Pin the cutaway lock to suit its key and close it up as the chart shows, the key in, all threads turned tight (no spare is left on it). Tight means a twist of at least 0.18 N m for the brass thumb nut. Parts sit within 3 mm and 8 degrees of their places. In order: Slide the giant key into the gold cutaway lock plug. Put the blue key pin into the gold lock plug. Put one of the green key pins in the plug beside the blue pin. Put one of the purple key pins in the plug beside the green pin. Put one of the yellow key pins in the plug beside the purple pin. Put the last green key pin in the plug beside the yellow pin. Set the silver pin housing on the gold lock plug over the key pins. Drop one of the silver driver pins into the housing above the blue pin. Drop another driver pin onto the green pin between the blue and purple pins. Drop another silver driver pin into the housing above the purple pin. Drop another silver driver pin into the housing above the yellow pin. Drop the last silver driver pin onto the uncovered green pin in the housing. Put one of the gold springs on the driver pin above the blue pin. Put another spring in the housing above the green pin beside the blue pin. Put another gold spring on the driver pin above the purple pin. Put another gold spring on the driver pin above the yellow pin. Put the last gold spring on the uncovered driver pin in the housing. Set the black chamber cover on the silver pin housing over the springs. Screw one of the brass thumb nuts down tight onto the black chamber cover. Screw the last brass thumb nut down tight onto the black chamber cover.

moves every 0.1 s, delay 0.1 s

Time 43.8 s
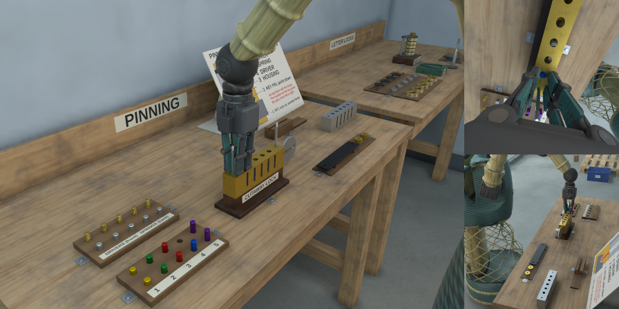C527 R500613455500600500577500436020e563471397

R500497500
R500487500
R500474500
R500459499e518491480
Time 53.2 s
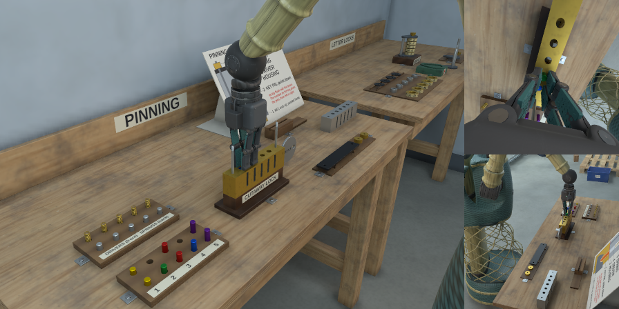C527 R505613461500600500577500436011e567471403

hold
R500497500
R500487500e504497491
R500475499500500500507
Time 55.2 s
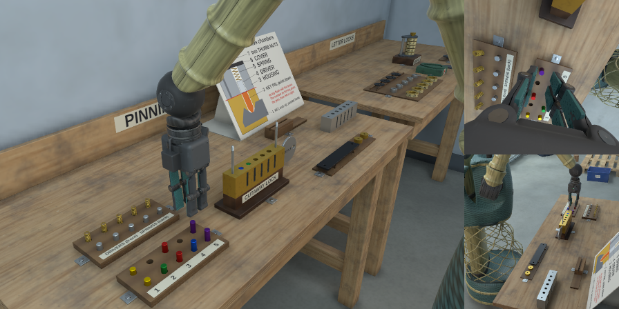C527 R474620425501600500577500436027e546477381

R500508498
hold
hold
R500500501500500500497
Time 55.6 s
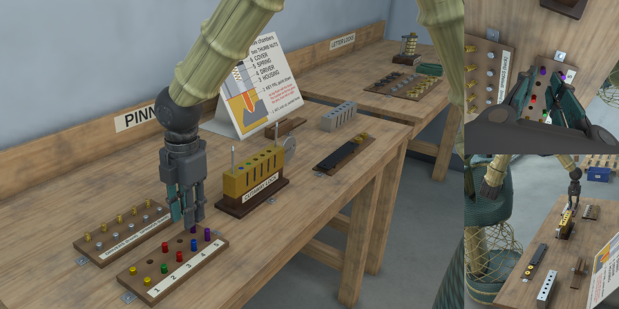C527 R474625423500600500577500436027e543478382

R501505502
R501510501e493504501
R501512501
R501511500
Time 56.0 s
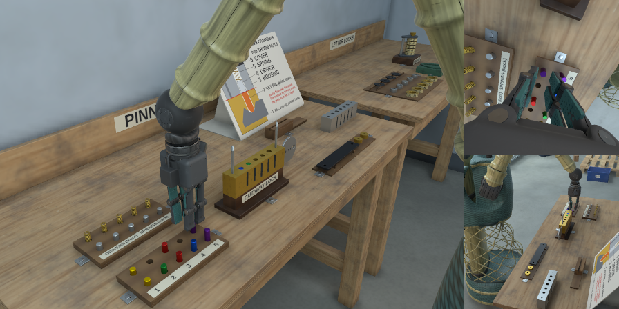C527 R474627424500600500577500436024e541479383

R501507500
R500504500
R500502500
hold
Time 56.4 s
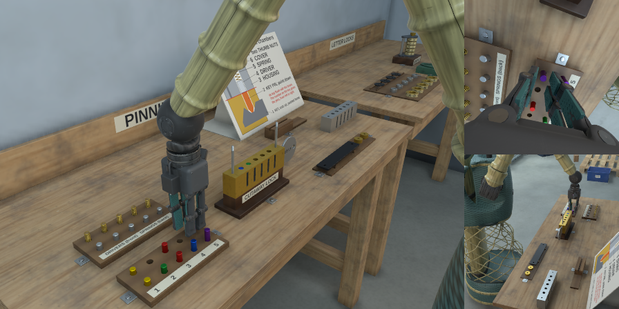C527 R474631424500600500577500436024e539481384

R500500500500500500484
hold
R500500499
hold
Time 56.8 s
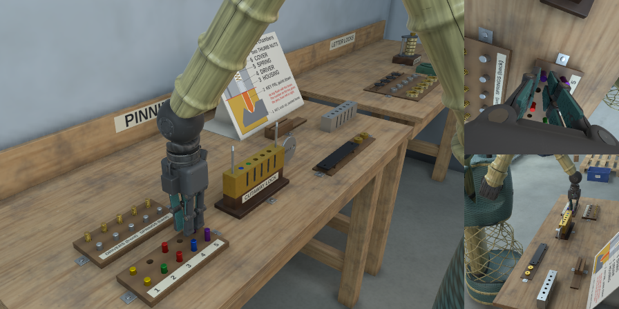C527 R474631424500600500577500436011e539481384

R500498500
R500489500500500500497
R500478500500500500497
R501464501500500500504
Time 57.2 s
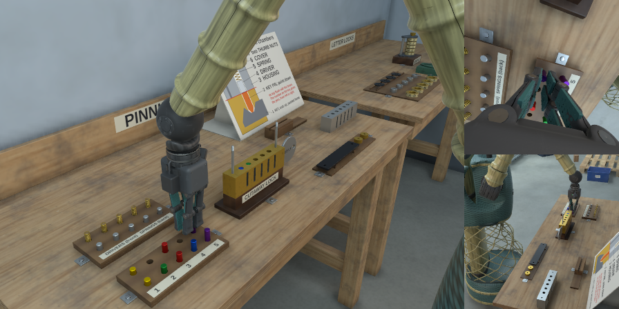C527 R474629424500600500577500436011e540480383

R503453503e528484484
R506449506500500500500e531484484
R508450510e531485490
R513454516e531487496
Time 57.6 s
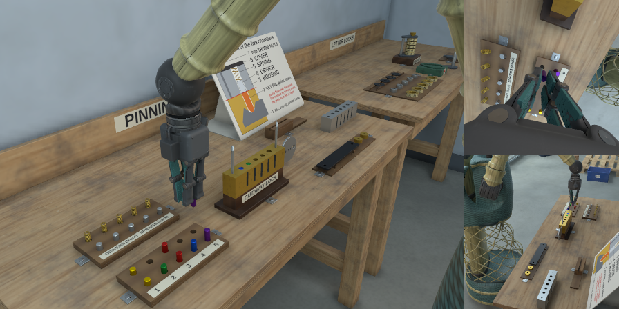C527 R475610425500600500577500436011e552473378

R518459522
R523466528
R527474532
R531484536e521494513
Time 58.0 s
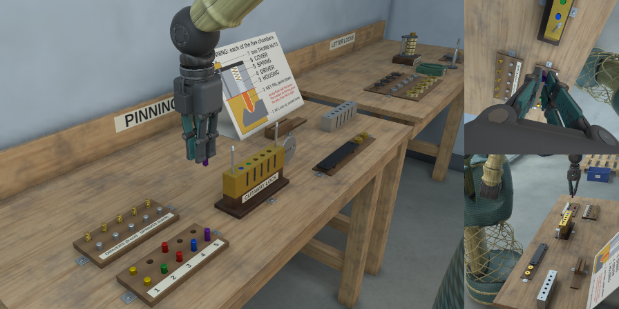C527 R483592435500600500577500436011e566468379

R532491538
R532498538
R533504539
R531515536e508501523
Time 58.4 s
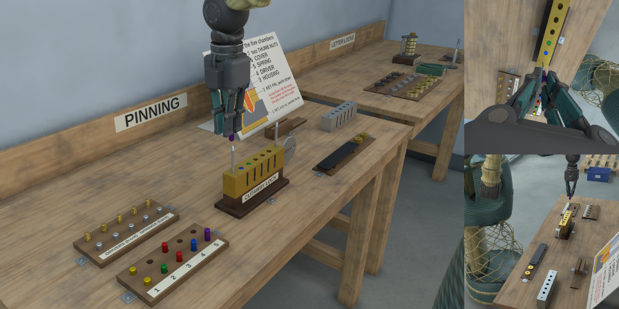C527 R497587452500600499577500436011e576466388

R527524531e500503523
R518532521
R509534511
R504528504
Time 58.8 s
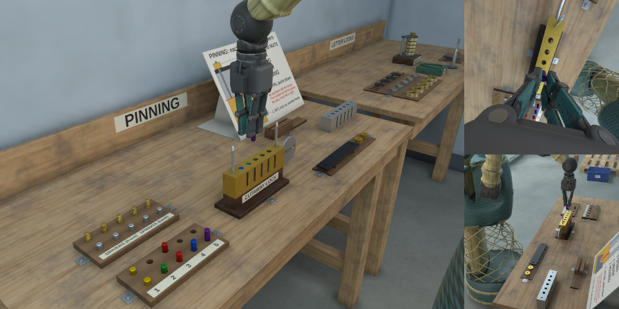C527 R508597465500600499577500436011e578467399

R501518500
R500508499
hold
hold
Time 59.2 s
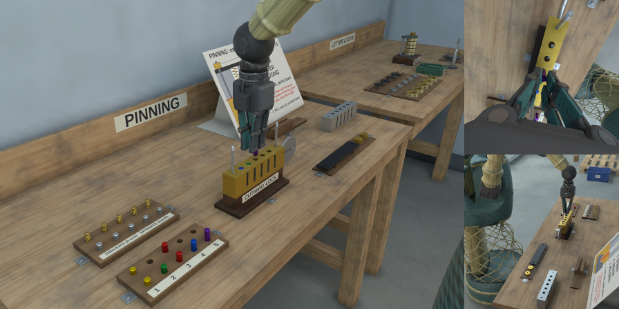C527 R509605467500600500577500436011e574469403

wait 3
R500501499
R500503499
R500504499
R500505499
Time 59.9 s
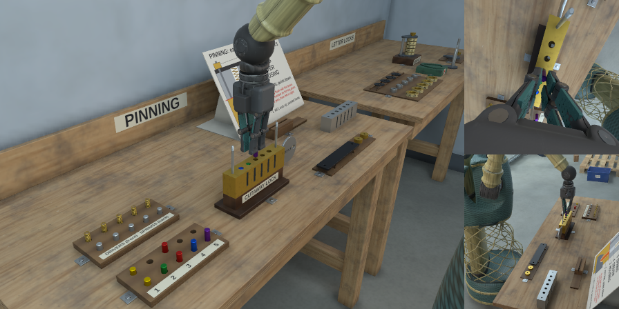C527 R509606466500600500577500436011e574469404

R500505500
R500505500
R500505500
R500505499
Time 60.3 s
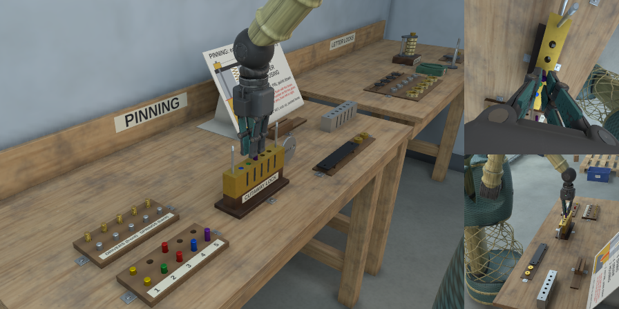C527 R509609466500600500577500436011e572469405

R500504499
R500504500
R500505500
R500506500
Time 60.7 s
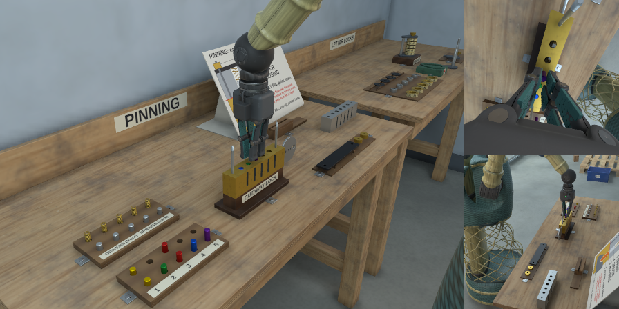C527 R509611466500600500577500436011e571470406

R500505499
R500504499
R500502500
hold
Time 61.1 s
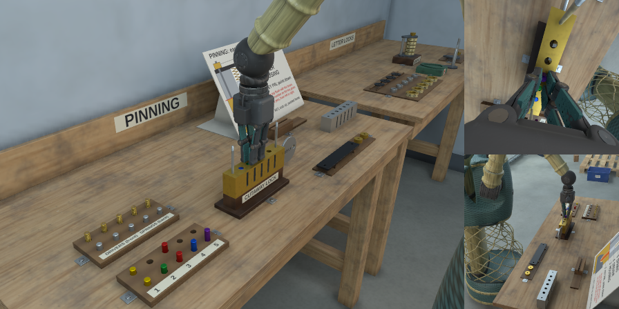C527 R509613466500600500577500436011e570471407

hold
hold
R500500499500500500510
R500500499500500500509
hold
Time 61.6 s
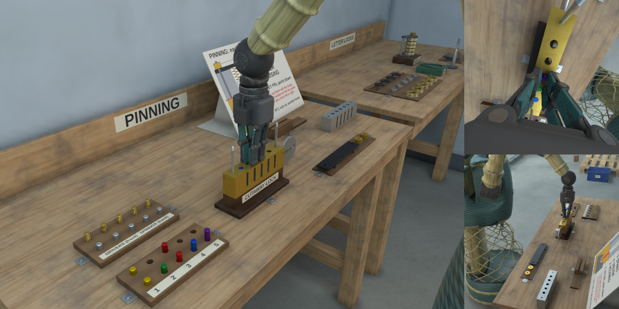C527 R509613466500600500577500436018e570471407

hold
R500493500
R500483500e506496488
R497470496500500500507
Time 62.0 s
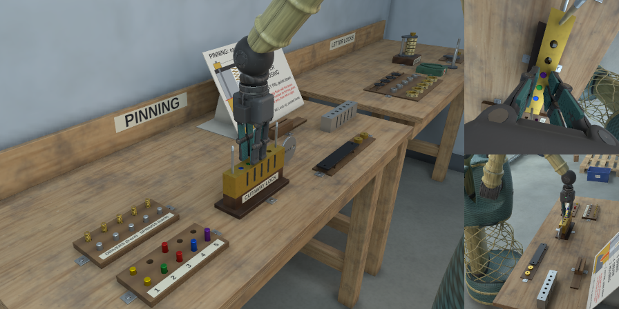C527 R509611466500600500577500436020e571470407

R493458491
R486458483
R477467473
R469480465e491497470
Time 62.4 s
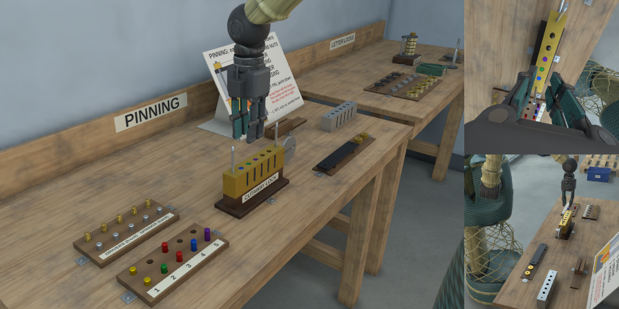C527 R505594461500600500577500436027e577467397

R466492461e484500472
R466501459e481503477
R467508460e479504480
R467513461
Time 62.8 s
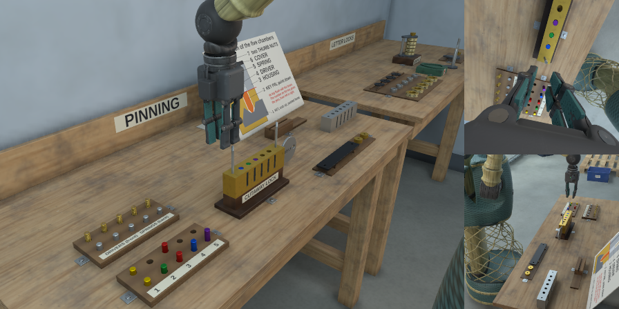C527 R490591443500600500577500436027e571467384

R466516461
R467517461
R467518461e474510482
R468520462
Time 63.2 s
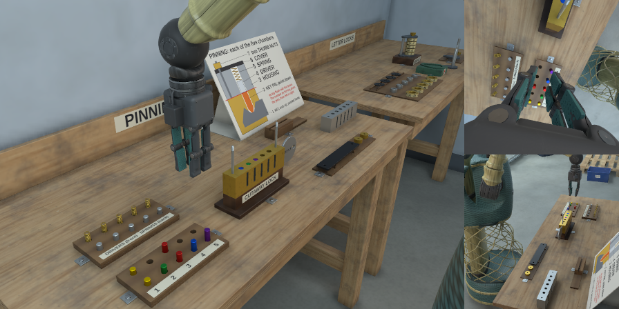C527 R476598426501600500577500436027e560470376

R468522462
R468522463e476511494
R469524464e477511500
R470527465e477512507
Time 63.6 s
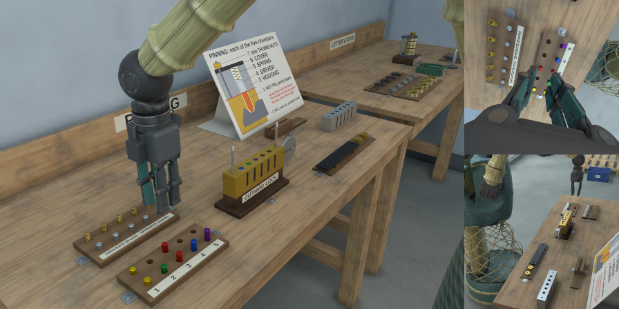C527 R462607409501600500577500436027e548475369

R471529466e476514511
R475531470e476514516
R481533478e475515513
R488530487e479514506
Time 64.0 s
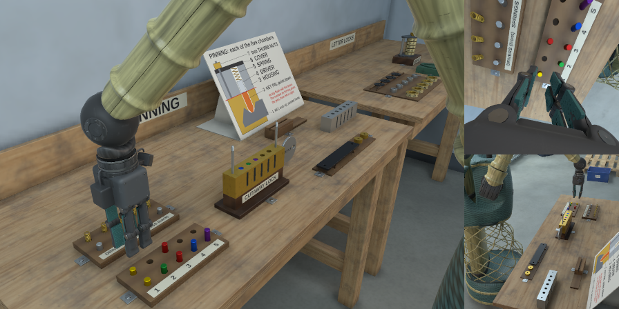C527 R450620395501600500577499436027e537481372

R495523494e486510504
R500513499e493505504
R501505501e497501502
R500501500e500500501
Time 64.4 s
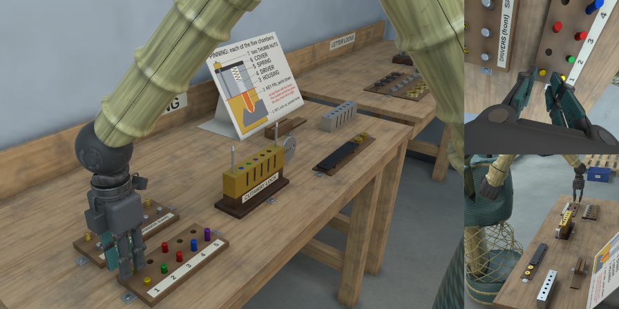C527 R448629393500600500577500436027e530486374

Re500500501
hold
R500502501500500500497
R500507501
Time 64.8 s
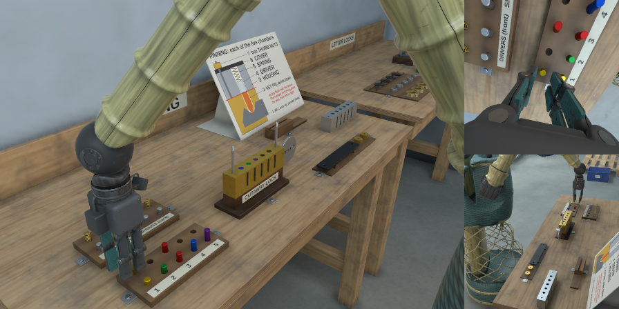C527 R448629393500600500577500436027e530486374

R500509500
R500510500
R500508500
R500505500
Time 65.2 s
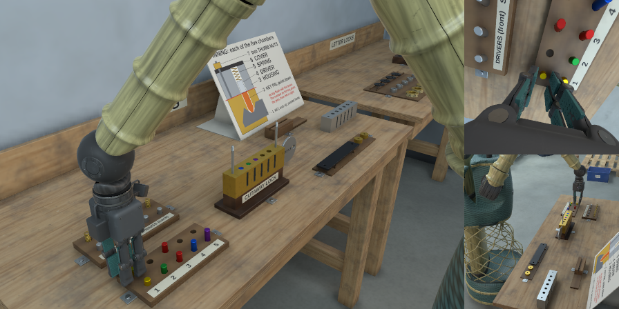C527 R448633393500600500577500436024e528488375

R500502500
hold
R500500500501500500484
hold
